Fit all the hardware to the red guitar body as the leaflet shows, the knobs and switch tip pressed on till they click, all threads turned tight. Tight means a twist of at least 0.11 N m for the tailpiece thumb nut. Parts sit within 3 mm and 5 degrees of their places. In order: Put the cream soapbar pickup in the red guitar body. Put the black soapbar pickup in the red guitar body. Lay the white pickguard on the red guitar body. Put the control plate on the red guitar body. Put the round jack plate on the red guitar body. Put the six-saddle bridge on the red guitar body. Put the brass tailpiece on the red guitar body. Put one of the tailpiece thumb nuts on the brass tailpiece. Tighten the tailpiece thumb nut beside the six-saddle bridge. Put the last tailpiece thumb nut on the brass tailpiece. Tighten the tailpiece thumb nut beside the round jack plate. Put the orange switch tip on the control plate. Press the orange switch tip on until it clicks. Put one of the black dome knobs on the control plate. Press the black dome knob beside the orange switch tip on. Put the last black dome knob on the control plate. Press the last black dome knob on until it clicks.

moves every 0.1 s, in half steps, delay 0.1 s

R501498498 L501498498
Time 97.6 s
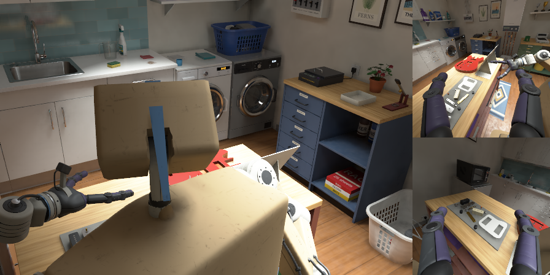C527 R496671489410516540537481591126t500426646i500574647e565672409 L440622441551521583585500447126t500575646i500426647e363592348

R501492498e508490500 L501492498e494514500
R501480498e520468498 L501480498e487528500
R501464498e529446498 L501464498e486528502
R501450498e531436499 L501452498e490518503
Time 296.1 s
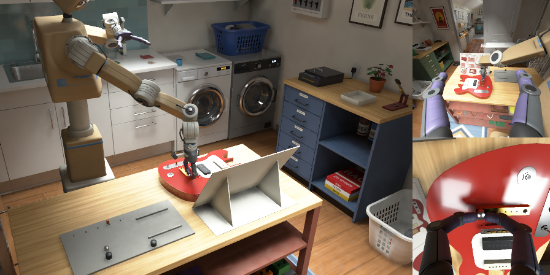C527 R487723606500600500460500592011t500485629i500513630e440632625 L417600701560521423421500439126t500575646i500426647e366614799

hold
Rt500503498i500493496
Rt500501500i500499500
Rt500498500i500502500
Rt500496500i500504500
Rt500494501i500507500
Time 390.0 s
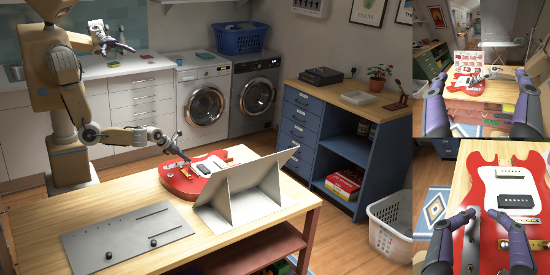C527 R483719639562570536550501413021t500481645i500519647e384667597 L400607691560521423421500438126t500575646i500426647e348622788

R495486497t500490501
R497472497t500490501e503496491
R494460495t500496501
R487466479499508498500t500501500
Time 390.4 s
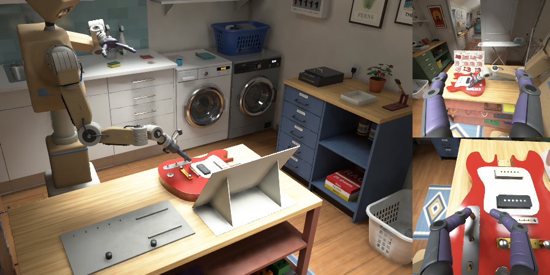C527 R482716639561571535550500413035t500472646i500524647e384667596 L401607690560521423421500438126t500575646i500426647e348622788

R478476456501516498500t500503500
R466484429501526498500
R458490410501534496500
R453496393501542496500
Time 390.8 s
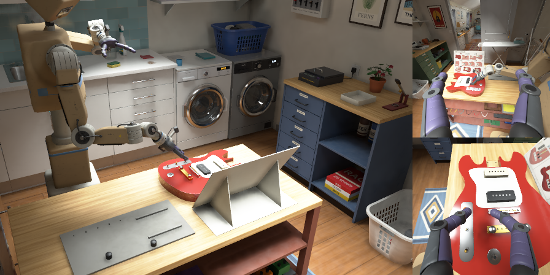C527 R478711630566570529540500408035t500474646i500525647e376668593 L400607690560521423421500438126t500575646i500426647e348622788

R451498387501544496500
R447498382501546496500
R448496384499546496500e430494490
R447498380499548496500e436492495
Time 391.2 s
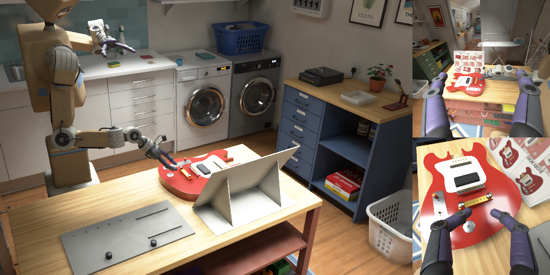C527 R467711602573568504505501400034t500474646i500525647e355667588 L400607690560521423421500438126t500575646i500426647e348622788

R446498379499548496500e445492504
R446498379499548496500e455494510
R448498378496548495500e466496511
R448498380497548497500e476498511
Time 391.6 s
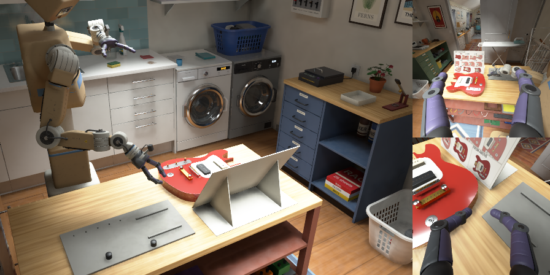C527 R457710579573566482476501403034t500474646i500525647e346666588 L400607690560521423421500438126t500575646i500426647e348622788

R450498384497548497500e486498510
R449500382497548497500
R448500380498548499500
R448500380498548499500
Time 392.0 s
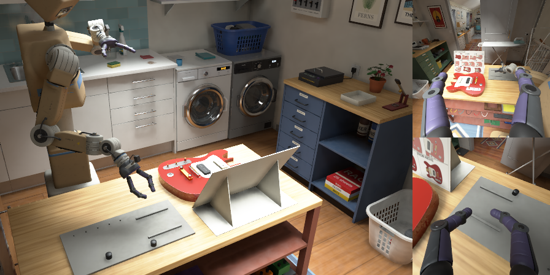C527 R446710553564564458444500417034t500474646i500525647e342665589 L400607690560521423421500438126t500575646i500426647e348622788

R448498380498548499500
R448498380498550499500e529504487
R449500382498550499500e537502478
R448502380498548499500
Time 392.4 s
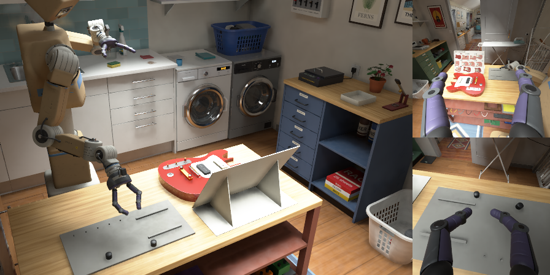C527 R435710527546563438419501441034t500474646i500525647e345666588 L400607690560521423421500438126t500575646i500426647e348622788

R453508387498546501500
R457524400498540501500
R465538419498534501500
R477544453498522501500
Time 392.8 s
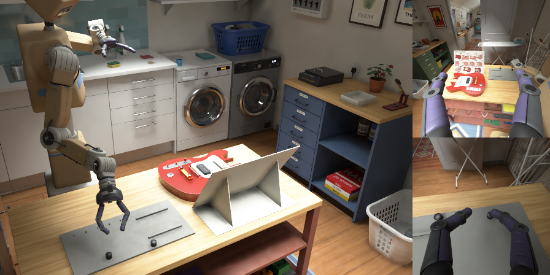C527 R423715501522562425404501472034t500474646i500525647e358666582 L401607690560521423421500438126t500575646i500426647e348622788

R487546479
R494528494500504500500
hold
hold
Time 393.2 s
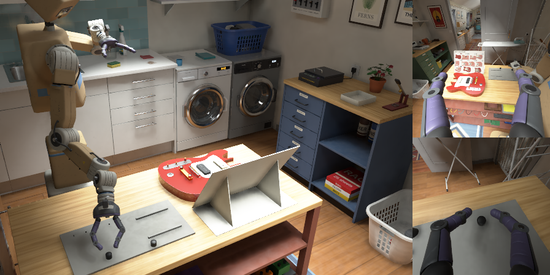C527 R421722496516561423402500480034t500474646i500525647e363666582 L400607690560521423421500438126t500575646i500426647e348622788

hold
hold
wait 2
R495506506
R494518508e502500499
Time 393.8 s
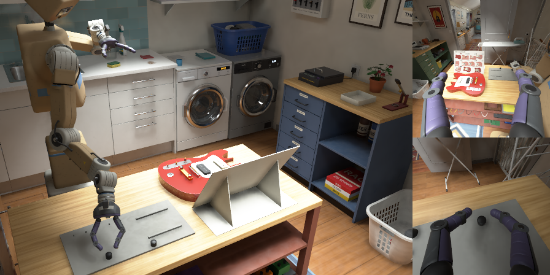C527 R421723496516562423402500480034t500474646i500525647e364666582 L400607690560521423421500438126t500575646i500426647e348622788

R495528506
R496532501
R498532501
R498526501
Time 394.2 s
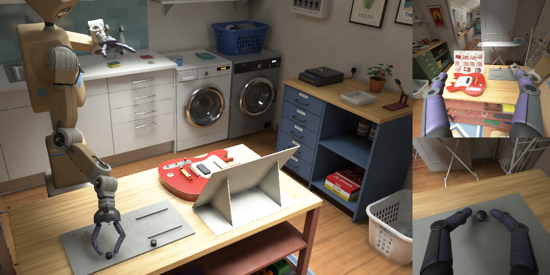C527 R420730496516562423402500480034t500474646i500525647e365666582 L400607690560521423421500438126t500575646i500426647e348622788

R497514503
hold
hold
hold
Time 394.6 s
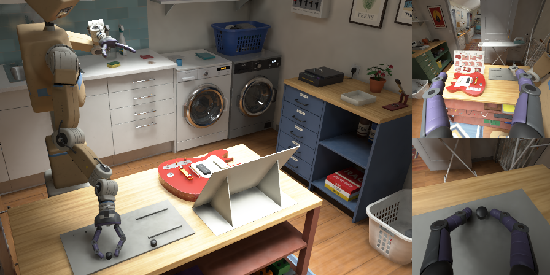C527 R420733497516562423402500480034t500474646i500525647e368666582 L400607690560521423421500438126t500575646i500426647e348622788

Rt500506500i500494500
Ri500489500
Rt500506500i500493500
Rt500506500i500495500
Rt500503499i500497499
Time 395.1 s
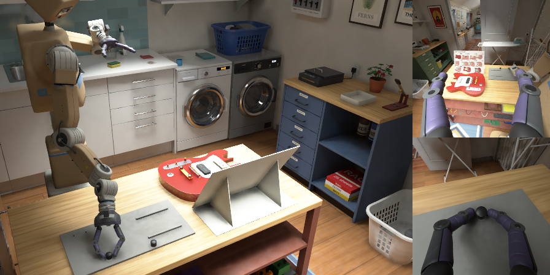C527 R420733497516562423402500480021t500480646i500518647e368666582 L400607690560521423421500438126t500575646i500426647e348622788

Rt500507497i500490496
Rt500511495i500482492
Rt500512495i500480492
hold
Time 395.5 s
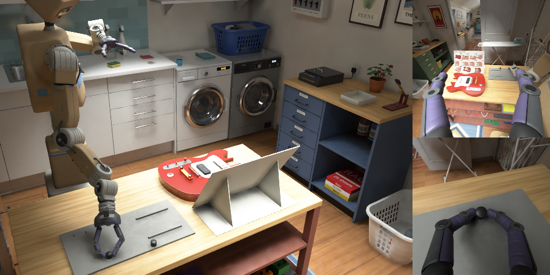C527 R420733497516562423402500480016t500483645i500516646e368666582 L400607690560521423421500438126t500575646i500426647e348622788

Ri500482493
hold
hold
R498488501
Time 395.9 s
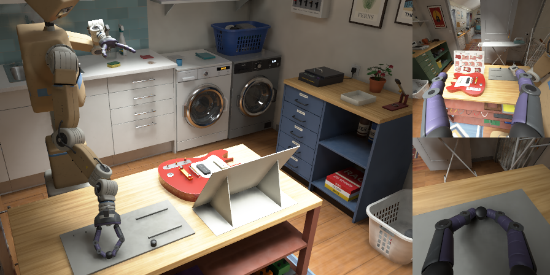C527 R420733497516562423402500480015t500483645i500515646e368666582 L400607690560521423421500438126t500575646i500426647e348622788

R498478501
R498468501
R498464501
R498474501
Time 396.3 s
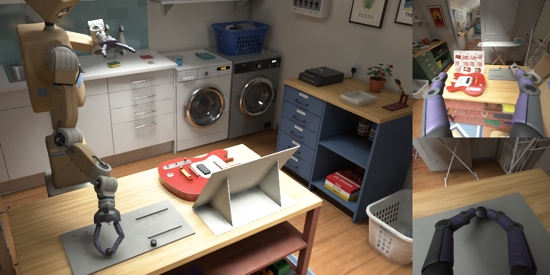C527 R421728497516562423402500480015t500483645i500515646e366666583 L400607690560521423421500438126t500575646i500426647e348622788

hold
hold
hold
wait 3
R497472505500498500500
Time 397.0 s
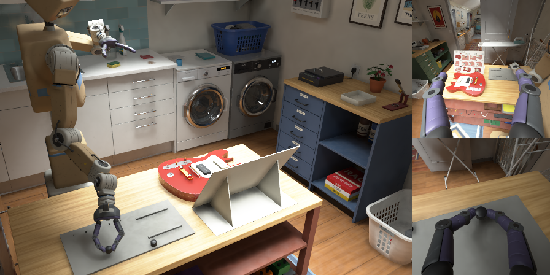C527 R421726497516562423402500480015t500483645i500515646e364666583 L400607690560521423421500438126t500575646i500426647e348622788

R500446513498496501500e468498497
R507432538498486501500
R518434566500476500500
R526454592500464500500
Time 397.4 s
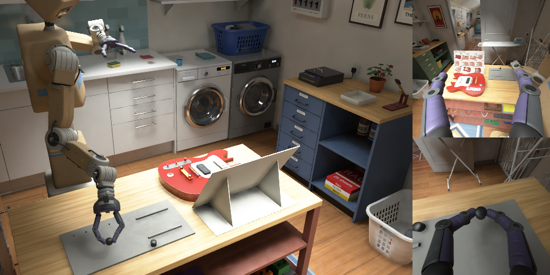C527 R422717500520561423403500475015t500483645i500515646e357666583 L400607690560521423421500438126t500575646i500426647e348622788

R532474610499456498500e437498528
R537490620499452498500e441496526
R538496622498452499500e451494523
R537498620499452498500e458494519
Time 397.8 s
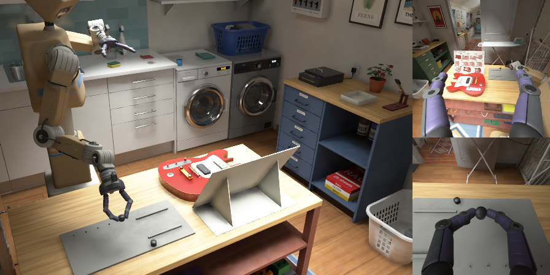C527 R429711523541561433415500448015t500483645i500515646e344666589 L400607690560521423421500438126t500575646i500426647e348622788

R538498624499450498500e464492513
R538500624499450498500e471492507
R538498622499452498500e480492502
R537498620501452498500
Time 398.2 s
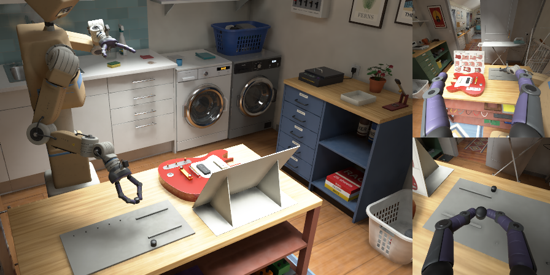C527 R438711549562560450438499422015t500483645i500515646e337664592 L400607690560521423421500438126t500575646i500426647e348622788

R537500620502450499500
R539498622499450498500
R539498622499450498500
R539498622501450498500
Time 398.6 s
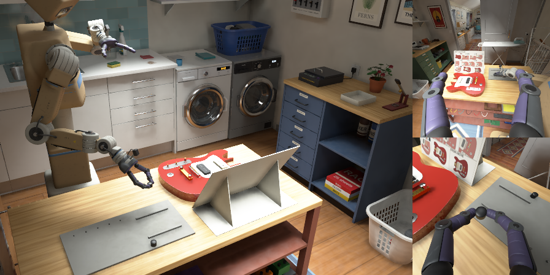C527 R447711576576560474469499405015t500483645i500515646e336664592 L400607690560521423421500438126t500575646i500426647e348622788

R539498622502450499500
R539498622502450499500
R540498617502452499500e560508477
R540498617502452499500e571510480
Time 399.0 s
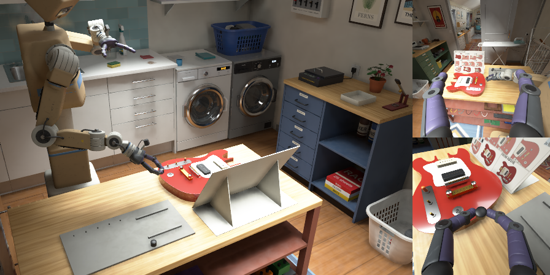C527 R457711602580559503504500400015t500483645i500515646e343665589 L400607690560521423421500438126t500575646i500426647e348622788

R540500615502452499500e578510489
R537506606502456499500e579508497
R529512589500464500500e572504503
R519522563500474500500e555504508
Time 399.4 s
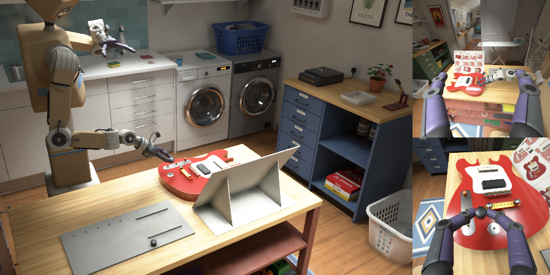C527 R466712627575559529536500407015t500483645i500515646e358667587 L400607690560521423421500438126t500575646i500426647e348622788

R512526540502482499500
R504518520502490499500
hold
hold
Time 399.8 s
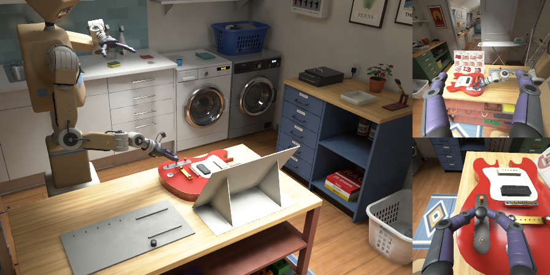C527 R469717637571558540549500413015t500483645i500515646e366668589 L400607690560521423421500438126t500575646i500426647e349622788

hold
hold
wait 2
R499504496
R500512494
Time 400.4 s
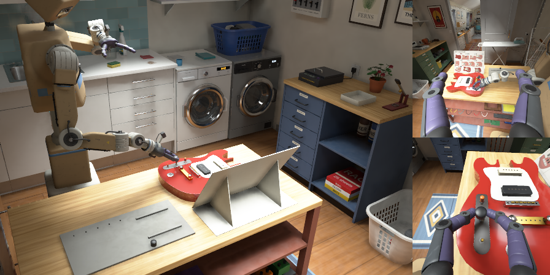C527 R469717637571558540549500413015t500483645i500515646e366668589 L400607690560521423421500438126t500575646i500426647e349622788

R501512496
R498508499
R496508501
R498508501
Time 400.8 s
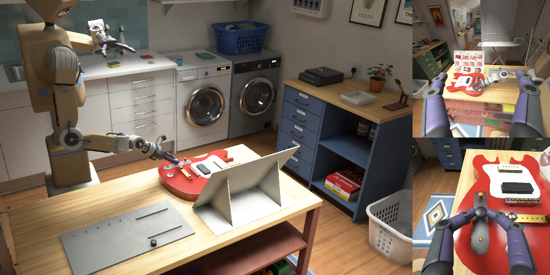C527 R469720637571558540549500413015t500483645i500515646e367668589 L400607690560521423421500438126t500575646i500426647e349622788

R498504501
hold
hold
hold
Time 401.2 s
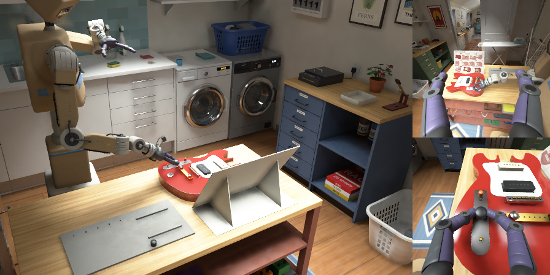C527 R469722637571558540549500413015t500483645i500515646e367668589 L400607690560521423421500438126t500575646i500426647e349622788

R498502501
R498506501
hold
hold
hold
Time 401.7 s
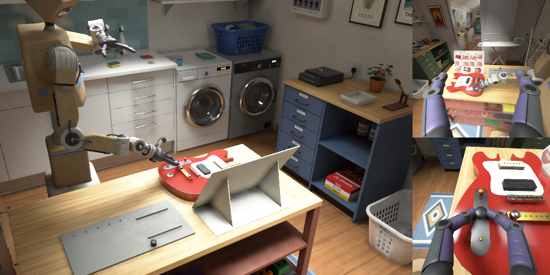C527 R469723637571558540549500413015t500483645i500515646e367668590 L400607690560521423421500438126t500575646i500426647e349622788

Rt500506498i500491496
Rt500499500i500499500
Rt500498500i500502500
Rt500496500i500504500
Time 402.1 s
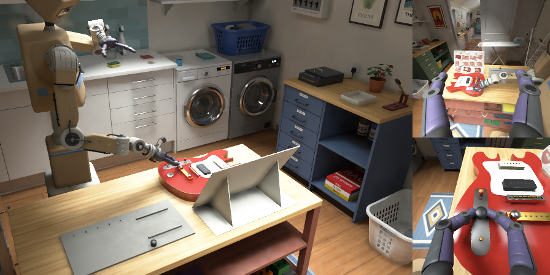C527 R469723637571558540549500413017t500483645i500516646e367668590 L400607690560521423421500438126t500575646i500426647e349622788

Rt500497500
hold
Ri500503500
Rt500499500
